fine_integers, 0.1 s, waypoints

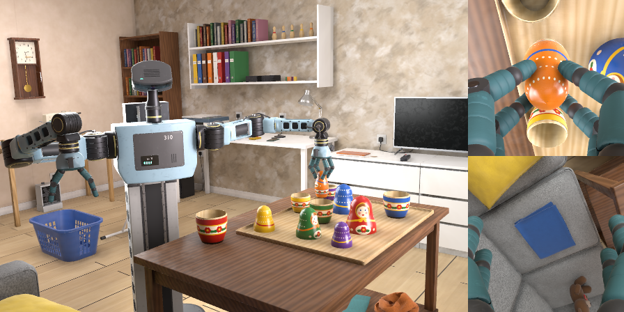R 391 -337 995, 0 0 -100, 0 100 0, 112, tips 19 -66 131, 19 66 131, -19 66 131, -19 -66 131. L 156 709 896, 1 0 -100, 93 37 1, 19, tips 18 18 130, 19 -16 130, -19 -18 131, -19 18 131. Base. Camera 1888 -380 1339, -92 36 -17, 37 93 -3
39071,-33700,99513,-3,-31397,16,11170,1858,-6586,13115,1857,6571,13121,-1857,6570,13121,-1857,-6571,13121,15558,70857,89589,17585,25977,48,1870,1839,1841,13022,1857,-1650,13047,-1857,-1774,13105,-1857,1845,13068,0,0,0

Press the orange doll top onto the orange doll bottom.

39119,-33664,99448,-1,-31406,-5,11170,1858,-6583,13117,1857,6567,13123,-1857,6567,13123,-1857,-6567,13123,13509,73823,94589,17641,26040,119,353,1737,431,12494,2157,582,12007,-1557,654,11966,-1557,-469,12018,-1,-18,-4
